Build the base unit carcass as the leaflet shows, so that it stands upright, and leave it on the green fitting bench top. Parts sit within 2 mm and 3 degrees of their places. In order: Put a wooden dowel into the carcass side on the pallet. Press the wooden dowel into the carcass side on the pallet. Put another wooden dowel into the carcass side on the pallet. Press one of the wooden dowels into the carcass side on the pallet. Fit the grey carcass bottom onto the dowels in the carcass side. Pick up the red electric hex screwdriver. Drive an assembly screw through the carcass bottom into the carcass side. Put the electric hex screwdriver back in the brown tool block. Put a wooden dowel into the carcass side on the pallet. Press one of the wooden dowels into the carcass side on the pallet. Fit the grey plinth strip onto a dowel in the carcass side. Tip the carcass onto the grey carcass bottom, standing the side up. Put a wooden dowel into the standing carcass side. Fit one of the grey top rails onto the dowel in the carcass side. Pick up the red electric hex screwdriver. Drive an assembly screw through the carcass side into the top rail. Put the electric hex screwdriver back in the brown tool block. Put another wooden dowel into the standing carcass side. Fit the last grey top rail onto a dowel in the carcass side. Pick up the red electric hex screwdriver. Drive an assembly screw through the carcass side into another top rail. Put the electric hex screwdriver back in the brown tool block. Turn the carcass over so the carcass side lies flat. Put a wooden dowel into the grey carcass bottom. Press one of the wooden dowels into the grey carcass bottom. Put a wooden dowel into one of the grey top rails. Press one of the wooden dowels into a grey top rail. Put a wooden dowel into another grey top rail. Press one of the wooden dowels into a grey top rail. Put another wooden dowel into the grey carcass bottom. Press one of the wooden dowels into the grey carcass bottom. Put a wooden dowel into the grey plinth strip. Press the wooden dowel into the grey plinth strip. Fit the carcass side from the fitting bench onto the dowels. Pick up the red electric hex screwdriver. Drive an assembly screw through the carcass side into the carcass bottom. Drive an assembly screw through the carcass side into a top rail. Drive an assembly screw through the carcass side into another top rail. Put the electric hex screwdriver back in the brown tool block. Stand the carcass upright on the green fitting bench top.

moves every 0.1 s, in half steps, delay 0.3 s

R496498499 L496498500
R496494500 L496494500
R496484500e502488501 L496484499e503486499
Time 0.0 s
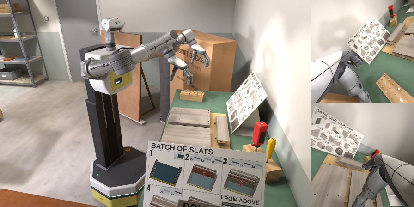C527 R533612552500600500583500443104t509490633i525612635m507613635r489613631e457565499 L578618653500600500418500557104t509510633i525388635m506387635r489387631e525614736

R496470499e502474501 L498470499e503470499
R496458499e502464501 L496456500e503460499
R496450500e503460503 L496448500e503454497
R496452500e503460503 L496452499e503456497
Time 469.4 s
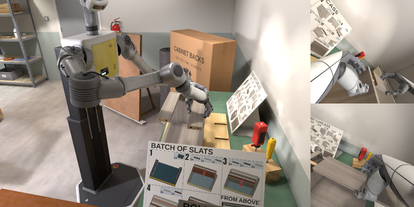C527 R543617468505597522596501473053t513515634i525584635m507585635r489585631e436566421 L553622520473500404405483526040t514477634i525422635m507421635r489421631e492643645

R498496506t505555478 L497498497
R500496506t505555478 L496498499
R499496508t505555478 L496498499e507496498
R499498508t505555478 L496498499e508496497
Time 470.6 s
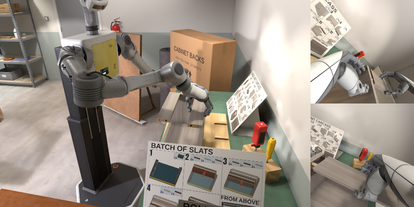C527 R544617472505598521596501472053t513515634i525584635m507585636r489585631e439566423 L553622518473499404405483526040t514477634i525422635m507421635r489421631e492643643

R501496524t507556478 L489498479
R502496522t507556478 Lm500499501
Rt507556478
R500496517t507556478 L489498485t500498500i500497500m500498501
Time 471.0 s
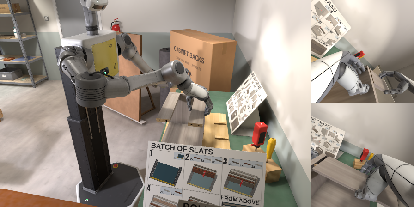C527 R545617474505598521596501472053t513515634i525584635m506585636r489585631e440567424 L553622518473500404405483527040t514478634i525423635m506422635r489421631e493642643

R498496512t507556478 L491498490
R497496507t507556478 L493498495i500497500
R496496505t507556478 L495498502
Rt507556478 L497498503
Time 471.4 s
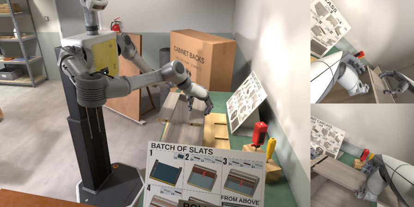C527 R545617474505598521596501472053t513515634i524584635m505585636r488585631e440567424 L553622518473500404405483527040t514478634i525421635m506422635r489421631e493643643

Rt507556478 Li500501500
Rt507556478 Lt500501500m500499500
Rt507556478
R499496504t507556478 Li500501500
Rt507556478
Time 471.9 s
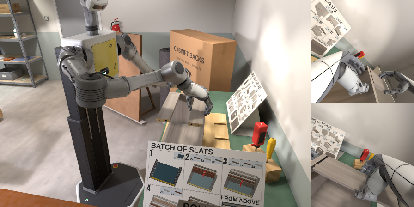C527 R545617474506597522596501472053t513515634i525584635m506585636r489585631e440567423 L553622518473500404405483526040t514477634i525421635m506421636r489421631e492643643

Rt507556478
Rt507556478 L497498503
Rt507556478
Rt507556478
Rt507556478 Lm500501500
Rt507556478
Rt504536491i499480496m500489497r500495500
Rt500506500i500496500m500498500r500499500
R499496504t500499500i500501500m500501500r500501500
Lm500500499
Rt500501500i500501500m500501500r500501500
Rt500500499i500501500m500501500r500501500
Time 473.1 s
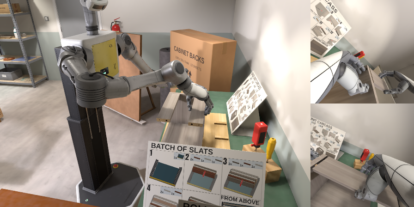C527 R545617474506597522596501472057t512513634i525585636m506586636r489586631e440567423 L553622519473500404405483526040t514477634i525421635m506421636r489421631e492643644

R498492499t500497499i500504500m500504500r500504500
R498480495t499494499i500508500m500508499r500507500 Lm500500501
R493470484t499493500i500510500m500509500r500510500e495476496
R487466472t499494500i500510500m501510500r500511500
R487468467i500506500m501505500r500507500
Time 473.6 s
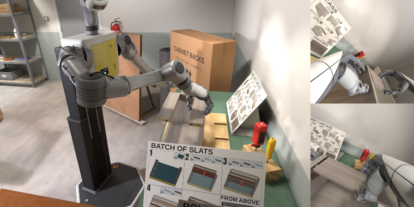C527 R545615474506597522596501473062t512511633i525589635m506589636r489589631e440566423 L553622519473500404405483526040t514477634i525421635m506421635r489421631e492643644

Rt500499501i500502500r500502500
R497494497i500499500m500498500r500499500
Rt500501500i500497500r500498500 L499498502
Rm500498500r500497500
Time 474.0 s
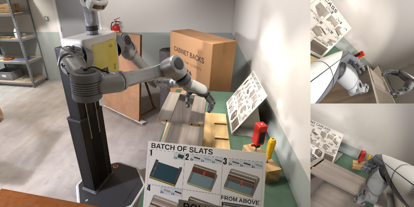C527 R543609468506597522596501472079t511504633i525600636m507599636r489601631e436561421 L552622519473500404405483526040t514477634i525421635m506421636r489421631e492643644

R496498499t500499500i500499500r500499500
R488500476504504500500t500502500i500497500m500496500r500496500
R477500448511510500500t501506500i500494500m500493500r500494500
R468500428515512499500t502509500i500491500m500490500r500491500
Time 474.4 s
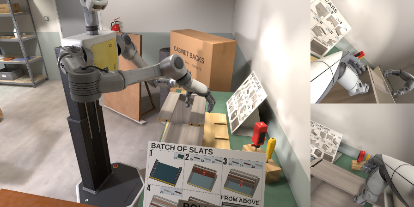C527 R544609468505597522596501472076t511505634i525597636m507597636r489598631e436561421 L553622519473500404405483526040t514477634i525421635m506421636r489421631e492643644

R465504418515514499500t502511500i500489500m500489500r500490500
R466502416517514500500t502511500i500489500m500489500r500489500e446492484 Le505498498
R466504421517514500500t502510500i500489500m500489500r500489500 L497498501
R471520435513512501500t502509500i500489500m500489500r500489500
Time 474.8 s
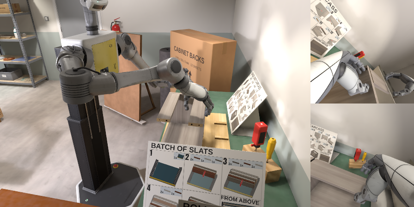C527 R539609456507595530594503466062t512511634i525590636m507589636r489591631e425561417 L553621519473500404405483526040t514477634i525421635m506421636r489421631e492643644

R479540453508510501500t501509500i500489500m500489500r500489500
R491538484506506500500t501509501i500494500m500494500r500495500
R500526511t501508501i500495500m500496500r500495500
R504512523t501510497i499492498m500495498r500496500 L497498497m500499500
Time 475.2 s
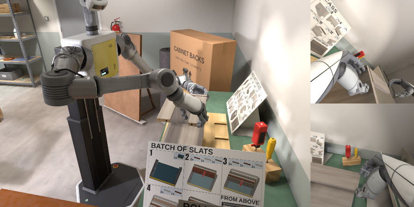C527 R533613440510591539590508458036t514523634i525576636m507575636r489577631e415562414 L552621519473500404405483526040t514477634i525421635m506421636r489421631e492643644

R503502520t500501500i500498500m500498500r500499500 L497498492
R502498522t500499500r500498500 L494498489m500499500
R504498529 L490498481
R507498537t500504499i501495499m500498499r500499500 L488498476t500499500
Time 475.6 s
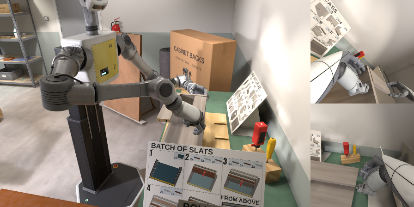C527 R533618441511591541589509456017t516535633i524568635m507568635r489570632e416564414 L552621518473500404405483526040t514478634i525422635m506422635r489421631e492643643

R509498542t500510497i500492498m500497498 L487498472m500498500
R511500545t500507498i500493498 L485498466t500498500
R511500545t500503499i500494498m499500500 L483498466t500499500
R511498545t499498501i501496499m500501501 L483498466t500493499i500502500m500500501
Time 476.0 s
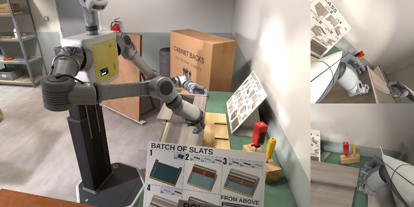C527 R533618442511591539589509455016t516536633i524570636m507567635r489569632e417565415 L553621518473500404405483526040t514479634i525422635m506422635r489421631e492643643

Rt499496501 L483498466500500500500t501485498i500506500m500503500
Rt499497501 Lt502477496i499510499m500505500
Rt499496501m500501500 Lt503472494i499512498m500506499
Rt499496502i501497500 Lt502474494
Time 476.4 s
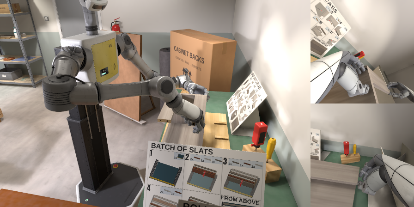C527 R533618443510592538589509455011t517541632i523569635m506566635r489569632e417565415 L553621518474500403405483525041t514480634i525423634m506423634r489421631e492644642

R508498540 L481498467t500489498i499507500m500500501
R504498527t499498501i501498499 L479496477t497507502i500497503m500493503
R502498518t499497501 L481496488t497512504i501493504
R497498501t499496501i501499499 L487496499t497513503i501493503m500492503
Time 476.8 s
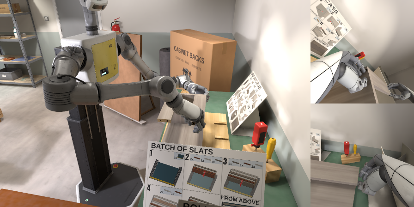C527 R534618444510592539589509455012t517539632i524567635m506567635r489569632e418565415 L554622518476500403404483523006t518455629i524434631m506432631r489422630e490645640

R494498487e498496499 L495496507t497510503i501493503
R492498486t499497501e498496499 L499496508t498509502m500497502r500503500
R497498492t499496501i500502501m500501500e504498500 Lt498509501i500494501m500496501r499500500
hold
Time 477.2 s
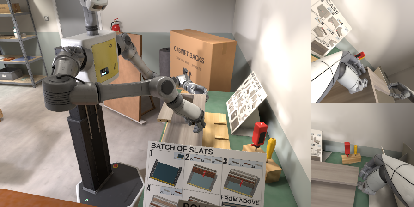C527 R533618443511591541589509456014t516537633i524567635m506567635r489569632e416564414 L552622519475500403405483525024t516467632i524428634m506426634r489421631e491644643

Lr500498500
Li500499500
hold
R496490500 L498498510t499503500i500498500m500498500r500497500
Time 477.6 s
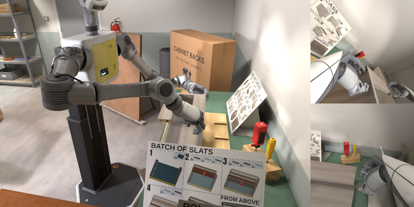C527 R533618441511591541589509456019t516533634i525568635m506568635r489569632e416564414 L553621519474500403405483526039t514476634i525421635m506421635r488421631e492644644

R495468492 L500498532500496500500t499506500i500494500m500494500r500494500
R489448485497498501500 L508492550504494500500t498509500i500491500m500491500r500491500
R479438488492494505500 L522478554514492501500t498511500i500489500m500489500r500490500
R471434491484488509500 L538466547527490502500i500492500m500492500r500492500
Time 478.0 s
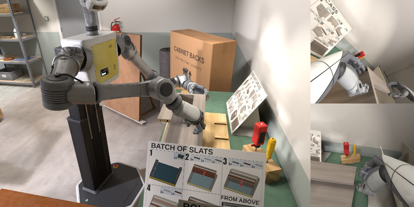C527 R533617441511591541589509456020t516533634i525569635m506568635r489569632e415562414 L553621521474500403405483525042t514478634i525420635m506420635r489419631e490643646

R462442498475482514500 L550454532535488503500t499505500r500495500
R457452505471478521500 L558448522540486503500
R457456505471478521500 L555448519540486503500
R461460506473480520500 L547454518535488503500
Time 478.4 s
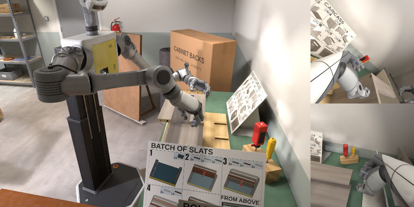C527 R527604437505594533592509461020t516533634i525569635m506568635r489569632e413553414 L559617531481514403404478515065t512490634i525408635m506408635r489408631e498635652

R467470507479484515500 L533464515527492502500
R476482506486488509500 L520476510517496500500e538452495
R489492502 L507488505508498501500
hold
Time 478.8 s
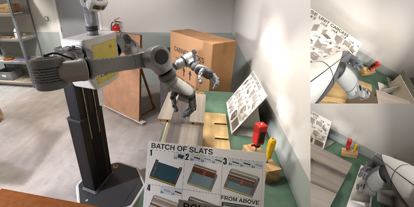C527 R518595437488599512595515473020t516533634i525569635m506568635r489569632e413546415 L571608535490539409404474500067t512491634i525408635m506408635r489407631e513620651

R497498501 L498498499
hold
hold
hold
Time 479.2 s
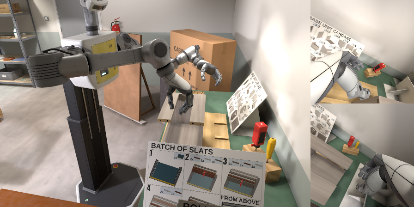C527 R516594437485599507595517475020t516533634i525569635m506568635r489569632e413545415 L573606536491544411404473497067t512491634i525408635m506408635r489407631e515617651

R499498504
hold
R499500504
hold
hold
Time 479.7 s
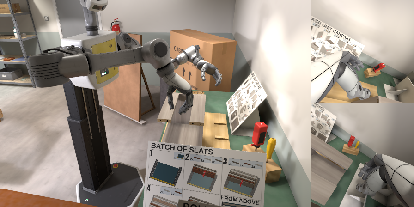C527 R516594437485599507595517475020t516533634i525569635m506568635r489569632e413545415 L573606536491544411404473497067t512491634i525408635m506408635r489407631e515617651

hold
B502501494
B506502482
B511504467
B516506453
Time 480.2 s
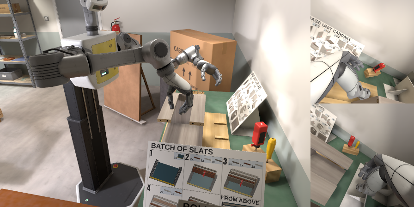C527 R516594437485599507595517475020t516533634i525569635m506568635r489569632e412545415 L573606536490544411404473497067t512491634i525408635m506408635r489407631e516617651

B519508442
B522508435
B523508432
B522508433
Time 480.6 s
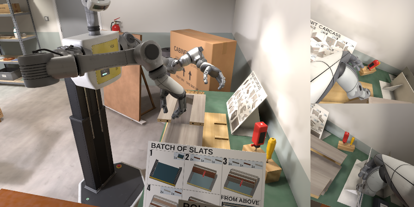C527 R506594424486599509592517464020t516533634i525569635m506568635r489569632e398545414 L574606515480544413404473508067t512491634i525408635m506408635r489407631e533617633

B520508440
B517507448
B513505461
B508503476
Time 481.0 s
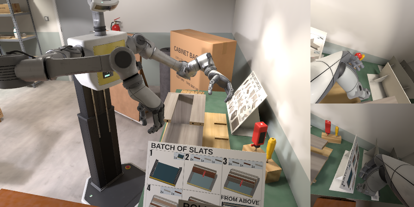C527 R485594404488599512583517446020t516533634i525569635m506568635r489569632e377545416 L570606479463544419408473527067t512491634i525408635m506408635r489407631e553617604

hold
hold
hold
hold
